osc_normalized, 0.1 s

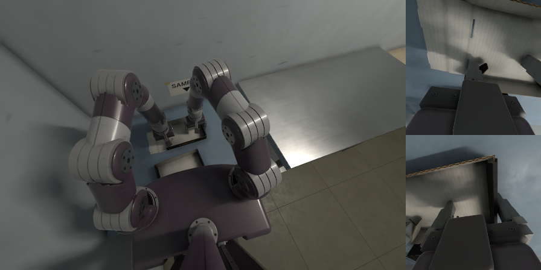R 433 -74 13, 0 2 -100, 9 -100 -2, 94. L 386 97 31, 0 0 -100, 8 -100 0, 0. Base. Camera 2 -15 771, 45 -11 -89, -23 -97 0

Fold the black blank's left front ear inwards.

[0.000, 0.000, 0.000, 0.000, 0.000, 0.000, -1.00, -0.028, -0.041, -0.011, 0.000, 0.000, 0.000, 1.00, 0.000, 0.000, 0.000]
